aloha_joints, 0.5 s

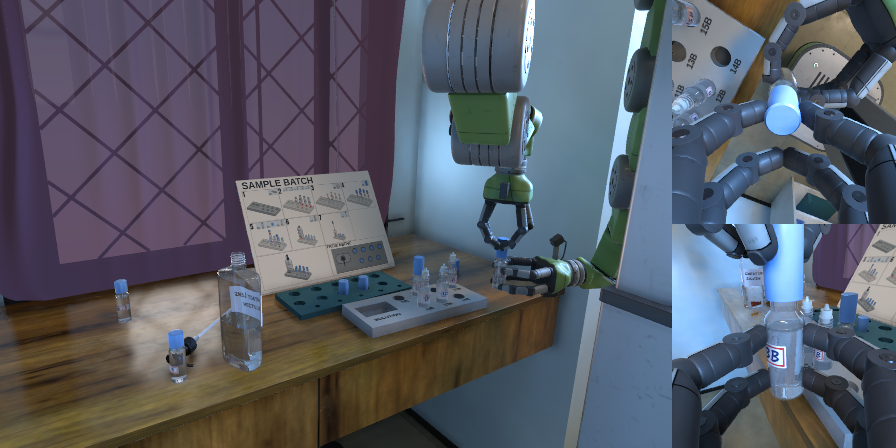R joints 52 -8 6 50 128 -148 13, 295 -124 851, 34 94 0, 94 -34 0, 20, tips 18 -17 147, 18 19 147, -18 19 146, -18 -17 147. L joints -56 -30 73 55 138 121 -136, 288 -105 930, 0 0 -100, -86 -51 0, 17, tips 18 15 146, 18 -18 146, -18 -6 143, -18 5 143. Torso joints 832. Base. Camera -347 646 1206, 85 -47 -25, -48 -88 1
[-0.970, -0.515, 1.272, 0.954, 2.413, 2.115, -2.367, 0.14, 0.018, 0.015, 0.146, 0.018, -0.018, 0.146, -0.018, -0.006, 0.143, -0.018, 0.005, 0.143, 0.900, -0.145, 0.108, 0.869, 2.235, -2.586, 0.235, 0.16, 0.018, -0.017, 0.147, 0.018, 0.019, 0.147, -0.018, 0.019, 0.146, -0.018, -0.017, 0.147, 0.832, 0.000, 0.000, 0.000]

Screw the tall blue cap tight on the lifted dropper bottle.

[-0.960, -0.525, 1.301, 0.925, 2.423, 2.098, -2.610, 0.02, 0.018, -0.001, 0.140, 0.019, 0.006, 0.136, -0.018, 0.006, 0.136, -0.018, -0.007, 0.136, 0.899, -0.146, 0.109, 0.870, 2.235, -2.586, 0.235, 0.04, 0.018, 0.002, 0.139, 0.018, -0.007, 0.136, -0.018, -0.005, 0.136, -0.018, 0.007, 0.136, 0.832, 0.000, 0.000, 0.000]
